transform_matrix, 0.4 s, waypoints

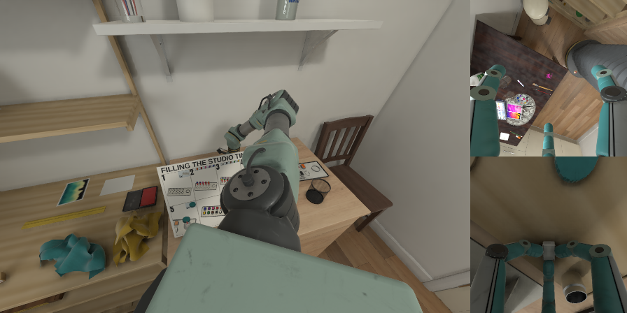R 214 -669 17, 0 0 -100, -66 -75 0, 20, tips 0 -18 133, 15 10 132, -15 9 131. L 398 389 466, 0 0 -100, 0 -100 0, 142, tips 0 82 147, 71 -41 147, -71 -41 147. Base. Head -74 42. Camera 46 -82 682, 20 -71 -67, -96 -27 0
right matrix: 0.750 -0.662 0.004 0.214 -0.662 -0.750 -0.002 -0.669 0.004 -0.001 -1.000 0.017; gripper: 0.020; thumb: 0.000 -0.018 0.133; index: 0.015 0.010 0.132; middle: -0.015 0.009 0.131
left matrix: 1.000 0.000 -0.002 0.398 0.000 -1.000 0.000 0.389 -0.002 0.000 -1.000 0.466; gripper: 0.142; thumb: 0.000 0.082 0.147; index: 0.071 -0.041 0.147; middle: -0.071 -0.041 0.147
base: 0.000 0.000 0.000
head: -1.300 0.734

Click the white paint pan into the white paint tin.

right matrix: 0.749 -0.662 0.004 0.212 -0.662 -0.749 -0.002 -0.671 0.004 -0.001 -1.000 0.047; gripper: 0.005; thumb: 0.000 -0.012 0.129; index: 0.008 0.003 0.127; middle: -0.009 0.005 0.128
left matrix: 1.000 0.000 -0.002 0.398 0.000 -1.000 -0.001 0.389 -0.002 0.001 -1.000 0.466
